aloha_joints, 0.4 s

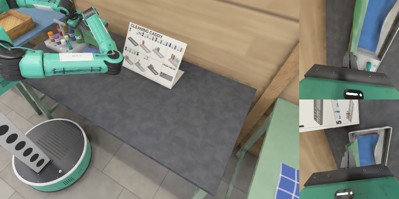R joints 71 42 -72 104 -122 86 -32, 655 -197 204, 38 0 -92, -92 -1 -38, 2. L joints 82 18 -87 93 60 -85 -15, 655 2 201, 38 0 -92, -92 0 -38, 2. Torso joints 687. Base. Camera -151 -1042 1008, 52 32 -79, 53 -85 0
[1.429, 0.313, -1.519, 1.621, 1.052, -1.483, -0.256, 0.02, 1.242, 0.727, -1.264, 1.817, -2.132, 1.504, -0.557, 0.02, 0.687, 0.000, 0.000, 0.000]

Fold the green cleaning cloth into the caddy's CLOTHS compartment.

[1.406, 0.302, -1.543, 1.571, 0.963, -1.417, -0.264, 0.00, 1.215, 0.711, -1.281, 1.771, -2.226, 1.419, -0.564, 0.00, 0.687, 0.000, 0.000, 0.000]
